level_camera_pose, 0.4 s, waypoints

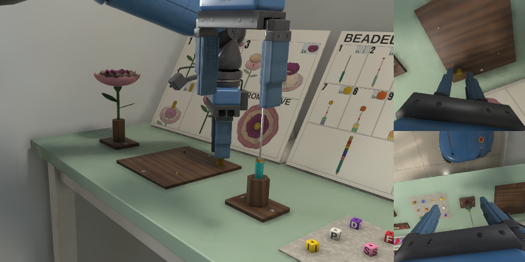R 50 74 497, 0 100 0, -67 0 74, 94. L 51 226 758, 0 100 0, -11 0 99, 32. Base. Camera 265, 1 25 97, 100 -3 0
R513518374500600500433500574094 L513557440500600500489500599032 B500500500

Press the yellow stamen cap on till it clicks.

R512518374 L513558440501600500489500599032
